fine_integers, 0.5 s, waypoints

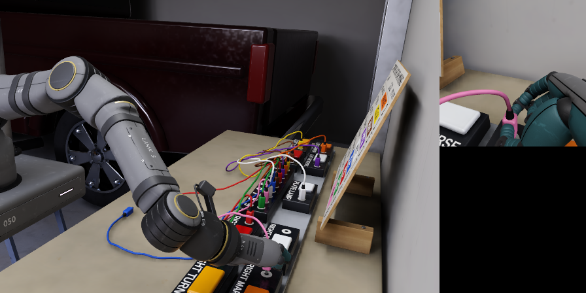R 672 24 62, 2 73 -69, 100 1 4, 3, tips 14 27 91, 15 49 93, 6 37 54. Base. Camera 773 -548 432, -32 90 -29, 94 35 6
67166,2380,6224,-17299,-17746,-7850,331,1377,2719,9078,1542,4894,9263,573,3726,5351,0,0,0

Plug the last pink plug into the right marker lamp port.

67300,2350,5225,-17304,-17743,-7873,0,1681,4677,7862,1926,3042,7936,574,3735,5352,6,-50,0
